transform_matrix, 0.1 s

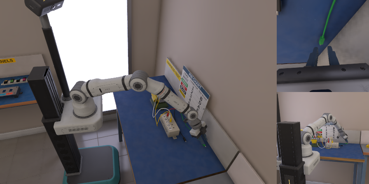R 812 -305 47, 44 -34 -83, 78 60 17, 24. Base. Camera 274 -946 1047, 12 75 -64, 99 -15 2
matrix: -0.440 0.782 0.442 0.812 0.721 0.601 -0.345 -0.305 -0.535 0.167 -0.828 0.047; gripper: 0.024
base: 0.000 0.000 0.000

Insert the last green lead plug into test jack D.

matrix: -0.453 0.786 0.421 0.814 0.710 0.604 -0.362 -0.303 -0.539 0.135 -0.831 0.029
